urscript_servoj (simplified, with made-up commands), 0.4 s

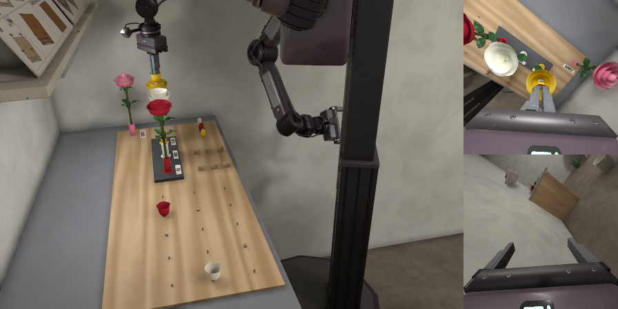R joints 37 14 -141 82 -79 13 -166, -102 -291 883, -82 -55 -18, -21 57 -79, 110. L joints 111 -1 -118 67 -72 30 31, 551 -14 1156, 0 0 -100, 80 -60 0, 5. Torso joints 902. Base. Camera 13 1258 1552, 20 -86 -46, -98 -21 -4
right: servoj([0.6404, 0.2420, -2.4675, 1.4340, -1.3801, 0.2346, -2.9054])
right: rq_move(0)
left: servoj([1.9313, -0.0201, -2.0570, 1.1739, -1.2479, 0.5179, 0.5455])
left: rq_move(243)
set_torso([0.902])
set_base([0.000, 0.000, 0.0000])

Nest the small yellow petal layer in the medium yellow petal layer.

right: servoj([0.6394, 0.2407, -2.4679, 1.4312, -1.3799, 0.2354, -2.9068])
left: servoj([1.9218, -0.0221, -2.0776, 1.1815, -1.2194, 0.5139, 0.5598])
left: rq_move(234)
